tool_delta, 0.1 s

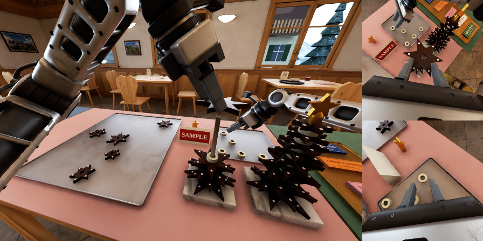R 230 277 472, -47 77 44, 68 0 73, 35. L 61 72 233, 52 84 16, 29 0 -96, 46. Base. Camera 1132, 0 45 89, 100 0 0

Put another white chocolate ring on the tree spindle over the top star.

R502500527500500500499 L491499511500500500490 B500500500
